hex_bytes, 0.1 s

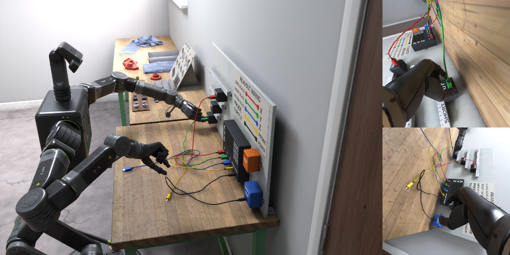R -116 716 1112, 70 71 -12, 17 0 98, 19, tips 15 23 124, 15 71 125, 7 43 74, -10 40 66, -22 39 59. L 41 846 1809, 88 46 11, -13 0 99, 16, tips 16 -25 124, 15 -69 125, 7 -43 68, -10 -41 61, -21 -40 55. Base. Camera 908, -1 44 90, 100 3 0

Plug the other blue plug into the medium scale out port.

800800800800800800CB78008008008008008008008008008008008008008008007EF7FC7817F481E7F8D0F7FE80E800800800800800800800800800800800800800800800800
